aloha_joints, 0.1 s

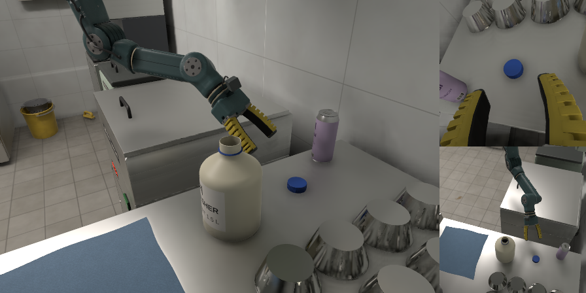R joints -47 -29 36 75 -24 -35 -139, 379 249 99, 68 39 -63, 39 -91 -14, 62. Torso joints 472. Base. Camera 903 -94 439, -79 36 -49, 43 90 -3
[-0.825, -0.503, 0.633, 1.312, -0.420, -0.615, -2.420, 0.68, 0.472, 0.000, 0.000, 0.000]

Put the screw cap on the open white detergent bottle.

[-0.827, -0.514, 0.646, 1.339, -0.406, -0.642, -2.438, 0.67, 0.452, 0.000, 0.000, 0.000]
